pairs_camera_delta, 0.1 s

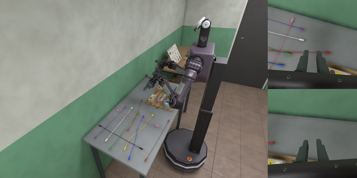R 238 -188 1799, -59 54 60, 31 -54 78, 19. L 111 1 1524, -55 57 61, 31 -53 79, 19. Base. Camera 1095, -4 -83 -56

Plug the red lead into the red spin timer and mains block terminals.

R: position x=+0 y=+0 z=-1 | L: position x=+0 y=+0 z=-1 rotation rx=+0.0 ry=+0.0 rz=+0.1 | base forward=+20 left=+50 turn_left=+4.4
